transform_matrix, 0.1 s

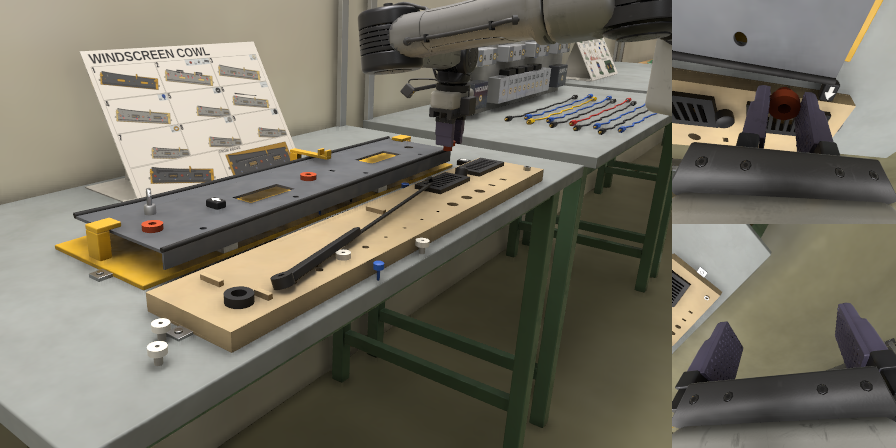R 567 -256 319, 0 0 -100, 0 -100 0, 94. L 570 149 57, 0 0 -100, 49 -87 0, 28. Base. Camera -566 878 344, 87 -36 -34, -38 -93 2
right matrix: 1.000 0.000 0.001 0.567 0.000 -1.000 0.000 -0.256 0.001 0.000 -1.000 0.319; gripper: 0.094
left matrix: 0.871 0.492 0.002 0.570 0.492 -0.870 -0.003 0.149 0.001 0.004 -1.000 0.057; gripper: 0.028
base: 0.000 0.000 0.000

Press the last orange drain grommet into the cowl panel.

right matrix: 1.000 0.000 0.000 0.566 0.000 -1.000 -0.001 -0.256 0.000 0.001 -1.000 0.319
left matrix: 0.870 0.494 0.000 0.603 0.494 -0.870 -0.003 0.170 -0.001 0.002 -1.000 0.076; gripper: 0.000
